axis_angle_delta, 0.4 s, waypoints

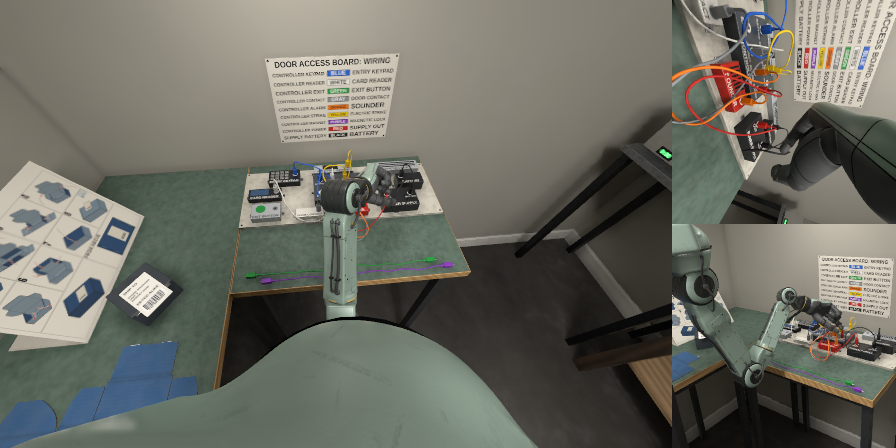R 644 -13 1015, 31 -73 -61, 92 40 -1, 11, tips 19 35 149, 20 78 150, 8 52 90, -13 48 79. Base. Head 14 53. Camera 102 17 1568, 58 14 -80, 23 -97 0

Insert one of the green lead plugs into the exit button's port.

position: -9.2 -11.3 -8.1; rotation: -0.37 0.16 -0.91 4.8; gripper: 1.2; thumb: 0.0 0.0 0.0; index: 0.0 0.0 0.0; middle: 0.0 0.0 0.0; ring: 0.0 0.0 -0.1
base: 0.0 0.0 0.0
head: -0.1 0.0
